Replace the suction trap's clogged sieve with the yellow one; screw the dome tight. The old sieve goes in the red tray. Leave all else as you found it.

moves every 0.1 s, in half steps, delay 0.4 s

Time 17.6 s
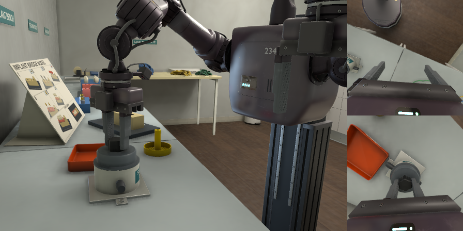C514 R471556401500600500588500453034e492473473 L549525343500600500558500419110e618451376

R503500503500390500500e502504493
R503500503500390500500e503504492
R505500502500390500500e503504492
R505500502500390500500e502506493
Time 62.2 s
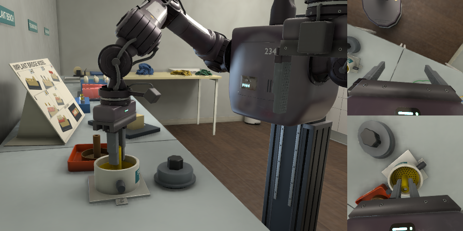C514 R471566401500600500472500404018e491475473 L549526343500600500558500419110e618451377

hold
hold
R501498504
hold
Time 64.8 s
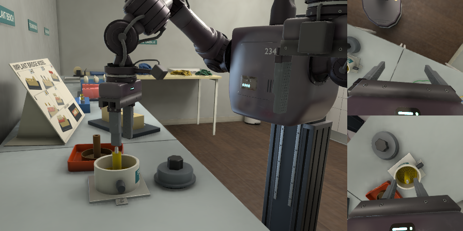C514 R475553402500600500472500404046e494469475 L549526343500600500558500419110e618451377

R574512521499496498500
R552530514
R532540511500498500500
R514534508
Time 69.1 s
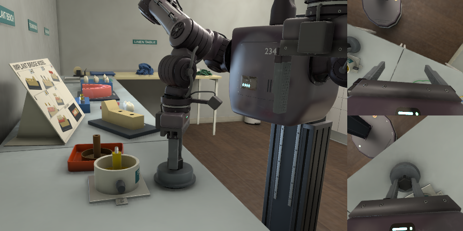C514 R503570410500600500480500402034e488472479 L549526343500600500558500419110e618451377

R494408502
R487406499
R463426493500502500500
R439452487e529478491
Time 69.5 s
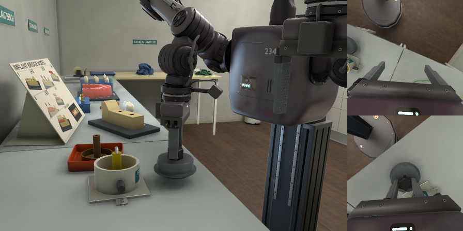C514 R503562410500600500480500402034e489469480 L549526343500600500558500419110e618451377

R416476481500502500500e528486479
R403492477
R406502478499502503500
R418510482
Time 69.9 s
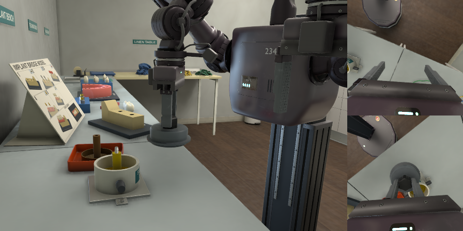C514 R497544408501600500479500402034e494461484 L550525343500600500558500419110e618451377

R444528489498502501500
R468544495
R487544501
R497532503
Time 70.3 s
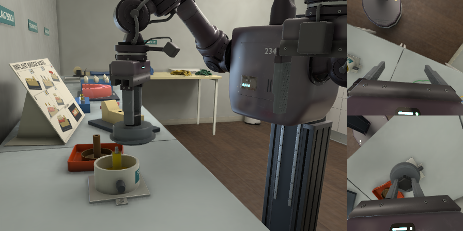C514 R477543402500600500478500403034e499461478 L549526343500600500558500419110e618451376

R501514504
hold
R503498503
hold
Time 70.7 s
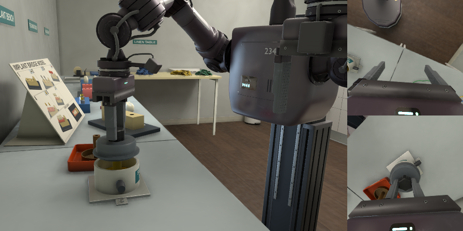C514 R470551400500600500477500403034e496467474 L549526343500600500558500419110e618451377

R501500504
R499504503
R499510503
R501512502
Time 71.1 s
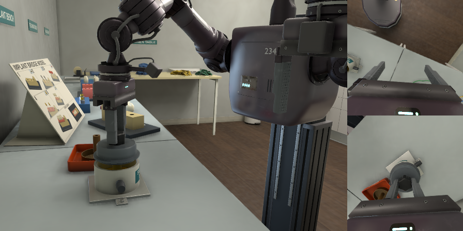C514 R471553400500600500477500403034e496468474 L549526343500600500558500419110e618451377

R501510504
R501508504
R501506502
hold
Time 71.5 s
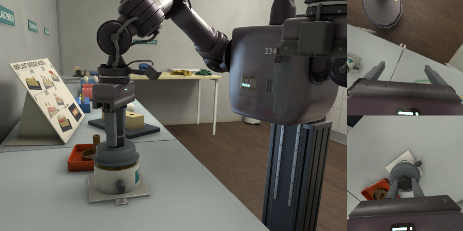C514 R470554400500600500477500403034e495468474 L549526343500600500558500419110e618451377

hold
R501504502500536500500
R501504502500574500500e483530494
R501504502500596500500
R501504502500606500500e489524493
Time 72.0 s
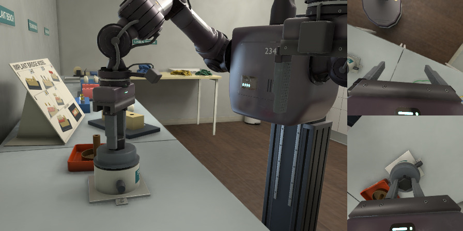C514 R471556400500600500477500403034e495469473 L550525343500600500558500419110e618451376

R501504502500610500500e496514495
R501504502500610500500e500510494
R501504502500610500500e502506493
R501504502500610500500e502506493
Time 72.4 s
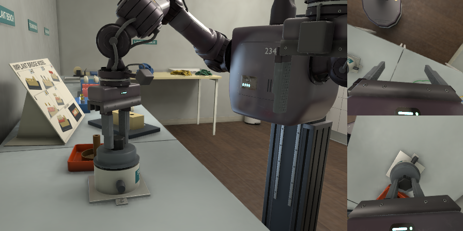C514 R471556400500600500436500423034e492473473 L549525343500600500558500419110e618451376

R501504502500610500500e502504495
R501504502500612500500e502504495
R501504502500612500500e502506493
R501504502500610500500e500506496
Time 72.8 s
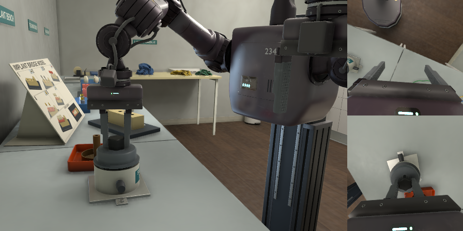C514 R471556400500600500400500495034e492474473 L550525343500600500558500419110e618451377

R501504502499610498500e500506496
R501504502499610498500e502504495
R501502502499610498500e500506496
R501502502500610500500e499506498
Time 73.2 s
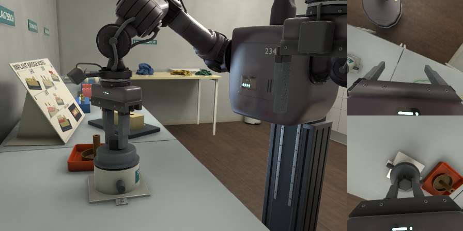C514 R471556400500600500430500571034e492474473 L550525343500600500558500419110e618451377

R501502502500610500500e499506498
R501502502500612500500e500506496
R501502502498612501500e501502497
R501502502498610501500e499504498
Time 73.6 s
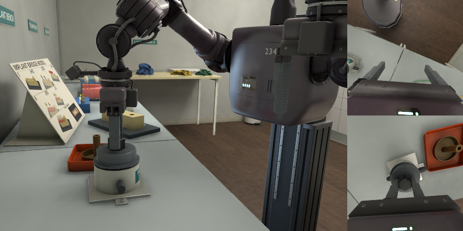C514 R471556400500600500494500600034e492474473 L550526343500600500558500419110e618452377

R501502502498610501500e499506496
R501502502498610501500e499504496
R501502502498610501500e500504496
R501502502498608501500e499506496
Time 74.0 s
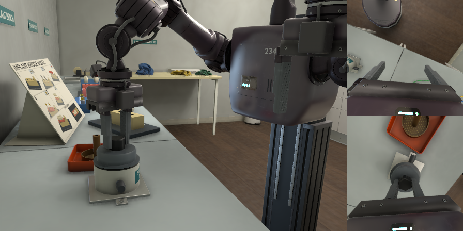C514 R471556400500600500577500563034e492474473 L549526343500600500558500419110e618451376

R501502502498600501500e499506496
R501502502500586500512
R501502502500552500500
hold
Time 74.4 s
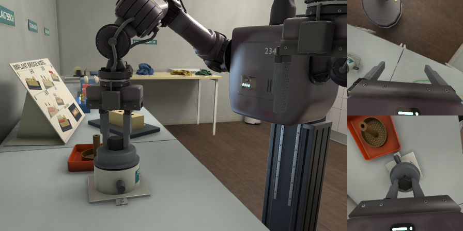C514 R471556400500600500599500485034e492474473 L549526343500600500558500419110e618451376

hold
hold
hold
hold
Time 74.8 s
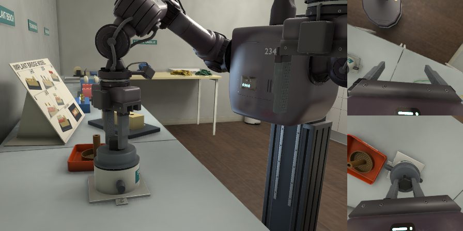C514 R471556400500600500573500432034e491476473 L549525343500600500558500419110e618451377

hold
R500498504
hold
hold
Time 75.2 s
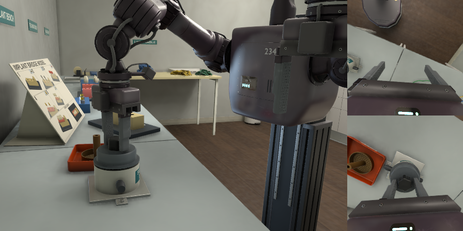C514 R471556400500600500573500431046e491476473 L549526343500600500558500419110e618451377

hold
hold
R504498505
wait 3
R501500504498464501500
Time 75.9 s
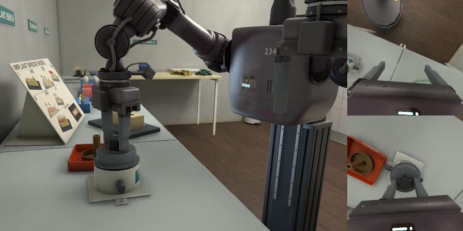C514 R470556400500600500573500431046e491476473 L549526343500600500558500419110e618451377

R501500504498426501500e513482495
R501498504500406500500
R501498504500396500500
R501500504500392500500
R501498504500392500500
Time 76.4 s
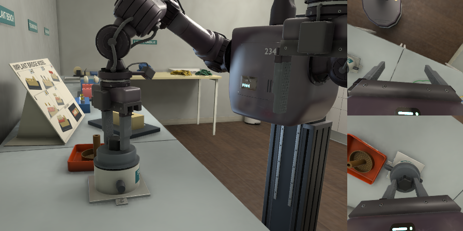C514 R471556400500600500580500440046e491475473 L549526343500600500558500419110e618451377

R501498504498392501500e507496495
R501498504498390501500e499506496
R500500504500390500500e498508494
R499500503500392500500e502506493
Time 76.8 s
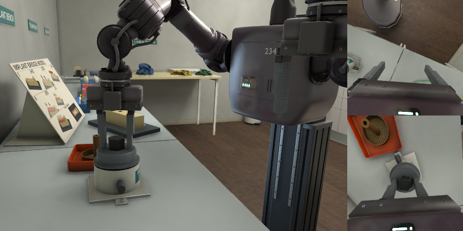C514 R471556401500600500599500512046e494470473 L550526343500600500558500419110e618451377

R503500501500392500500e504504494
R503498503500390500500e504502494
R501498504498390501500e500502496
R500498504498390501500e499506496
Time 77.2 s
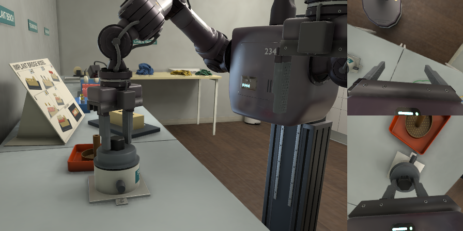C514 R471556401500600500558500582046e495469474 L549525343500600500558500419110e618451377

R500498504500390500500e502504495
R501500504500392500500e503504492
R501500502498392501500e502502495
R501498502498390501500e502502495
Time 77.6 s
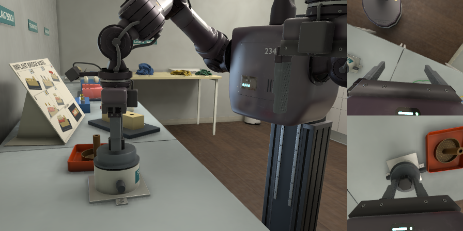C514 R471556401500600500479500598046e495469474 L549526343500600500558500419110e618451377

R501496504500390500500e502504493
R501498504500390500500e500508494
R501500504500392500500e502504495
R501500504500392500500e502502495
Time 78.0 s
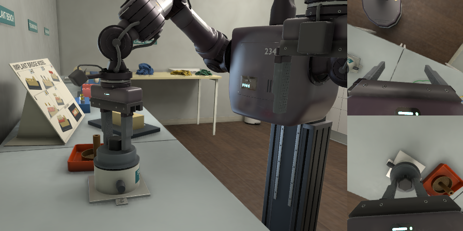C514 R471556401500600500413500550046e495468474 L549526343500600500558500419110e618451377

R501498504500390500500e502502495
R501498504500392500500e502504495
R501498502500400500500
R501498502500416500500
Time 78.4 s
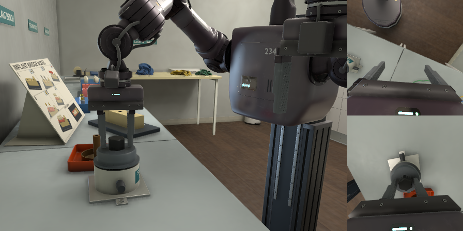C514 R471556401500600500405500470046e495468474 L549526343500600500558500419110e618451377

R501498504498450501500
hold
hold
R499500503500502500460
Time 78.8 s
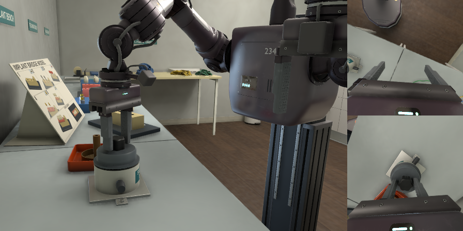C514 R471556401500600500456500410046e496467473 L549526343500600500558500419110e618451376

R501500502500500500460
R501498504500500500460
R501498504500500500460
R502498506500500500490
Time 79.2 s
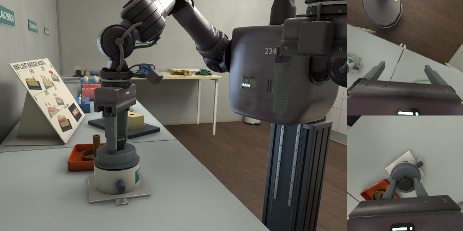C514 R471556401500600500477499403046e497466474 L549525343500600500558500419110e618451377

R502498506500500500490
R502498506500500500490
hold
hold
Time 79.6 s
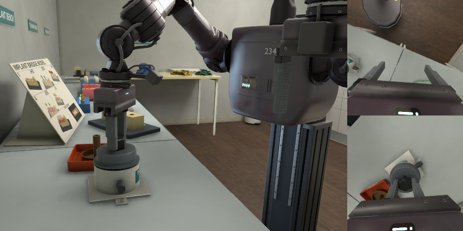C514 R471556400500600500477500403034e497466474 L549526343500600500558500419110e618451377

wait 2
R501498504500536500500
R501498504500574500500
R502498506499596498500
R502498506499604498500
R502498506499608498500
R502498506499610498500
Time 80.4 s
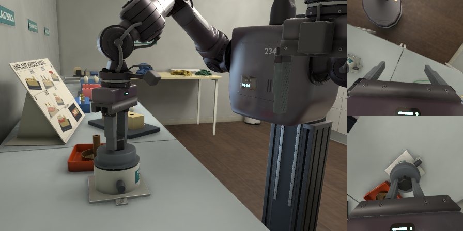C514 R471556400500600500459500409034e497466474 L549526343500600500558500419110e618451377

R502498506499610498500e491522493
R502498506499610498500e498512494
R502498506499610498500e500508494
R504498505499610498500e499508496
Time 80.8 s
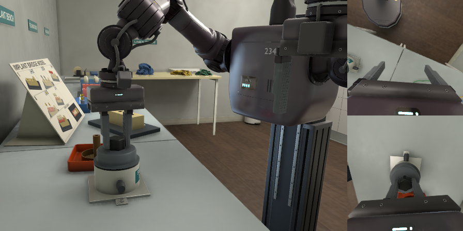C514 R471556400500600500406500465034e493471474 L549526343500600500558500419110e618451377

R505498507500608500500e500506496
R505498507498608501500e501502497
R504498505498610501500e503500497
R504498505498610501500e500504496
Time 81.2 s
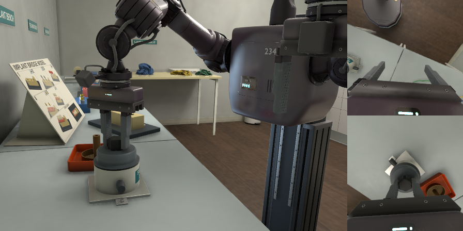C514 R470556400500600500407500537034e492474473 L549526343500600500558500419110e619451377

R504498505498608501500e499506496
R504498505498608501500e500504496
R504498505498610501500e500502496
R504498505498610501500e502500495
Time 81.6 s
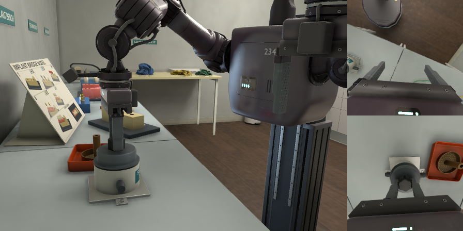C514 R470556400500600500475500597034e492474473 L549526343500600500558500419110e618451377

R504498505498608501500e500502496
R503498503500608500500e500506496
R503498503500610500500e503504492
R503498503500610500500e502504495
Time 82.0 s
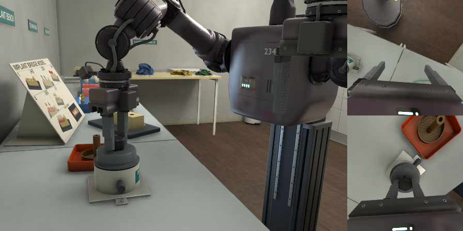C514 R470556401500600500555500584034e491474473 L549526343500600500558500419110e619451377

R503498503500608500500e502506495
R503498503500608500500e502506493
R503498503500600500500e503502492
R503498503500584500512
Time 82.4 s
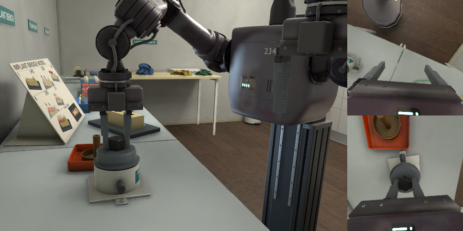C514 R471556401500600500599500516034e491474473 L549526343500600500558500419110e619451377

R501498504500548500500
R501498504500516500500
hold
hold
